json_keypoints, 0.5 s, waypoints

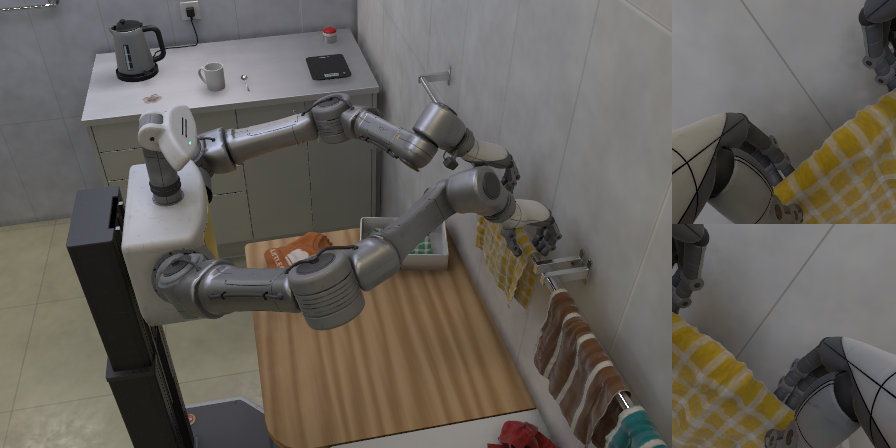R 776 -289 507, 17 0 -98, 98 8 17, 28, tips 15 28 134, 25 72 136, 7 73 135, -11 73 131. L 775 -106 508, 17 0 -99, -98 9 -17, 26, tips 15 -29 134, 25 -71 136, 6 -72 135, -12 -71 132. Base. Camera 236 -1213 1400, 12 76 -63, 98 -18 -3
{"right": {"points": [754.8, -288.1, 625.1, 752.1, -290.6, 502.8, 799.1, -286.7, 511.0], "thumb": [14.9, 28.1, 134.1], "index": [24.8, 71.8, 135.5], "middle": [6.7, 72.5, 135.1], "ring": [-11.1, 72.8, 131.2]}, "left": {"points": [755.1, -106.2, 626.3, 752.8, -104.4, 504.2, 798.0, -108.6, 511.9], "thumb": [15.1, -29.3, 134.2], "index": [25.0, -71.2, 136.1], "middle": [6.4, -71.9, 135.4], "ring": [-11.6, -71.1, 131.7]}, "base": [0.0, 0.0, 0.000]}

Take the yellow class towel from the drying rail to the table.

{"right": {"points": [755.0, -288.0, 625.0, 763.7, -289.6, 504.6, 788.0, -287.6, 508.9], "thumb": [16.5, 35.6, 134.1], "index": [25.1, 61.8, 135.2], "middle": [6.6, 64.6, 135.2], "ring": [-11.1, 63.0, 131.3]}, "left": {"points": [755.3, -106.2, 626.1, 763.8, -105.4, 505.8, 787.3, -107.6, 509.9], "thumb": [16.6, -36.8, 134.2], "index": [25.3, -66.1, 135.5], "middle": [6.5, -62.0, 135.7], "ring": [-11.5, -59.6, 130.9]}}
